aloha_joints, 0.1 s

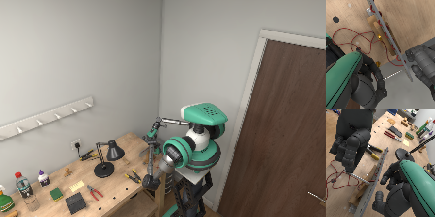R joints 50 24 -55 75 91 -75 -53, 459 -14 158, -17 9 -98, 1 100 9, 6, tips 18 32 106, 18 63 108, 6 43 74, -10 40 66, -21 39 59. L joints 15 28 -39 117 45 -80 147, 381 -22 163, 19 -91 -37, -2 -38 93, 0, tips 18 -39 107, 19 -52 108, 7 -45 63, -10 -43 56, -22 -42 51. Torso joints 455. Base. Camera -566 968 1406, 58 -62 -52, -72 -70 3
[0.269, 0.480, -0.677, 2.039, 0.794, -1.390, 2.568, 0.00, 0.018, -0.039, 0.107, 0.019, -0.052, 0.108, 0.007, -0.045, 0.063, -0.010, -0.043, 0.056, -0.022, -0.042, 0.051, 0.877, 0.422, -0.965, 1.301, 1.582, -1.306, -0.926, 0.07, 0.018, 0.032, 0.106, 0.018, 0.063, 0.108, 0.006, 0.043, 0.074, -0.010, 0.040, 0.066, -0.021, 0.039, 0.059, 0.455, 0.000, 0.000, 0.000]

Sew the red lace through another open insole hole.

[0.290, 0.467, -0.673, 2.008, 0.803, -1.392, 2.556, 0.00, 0.018, -0.054, 0.098, 0.023, -0.035, 0.094, 0.007, -0.045, 0.064, -0.011, -0.043, 0.056, -0.021, -0.041, 0.052, 0.877, 0.423, -0.965, 1.302, 1.582, -1.306, -0.926, 0.07, 0.018, 0.032, 0.106, 0.018, 0.063, 0.108, 0.006, 0.044, 0.074, -0.010, 0.040, 0.066, -0.021, 0.039, 0.059, 0.455, 0.000, 0.000, 0.000]
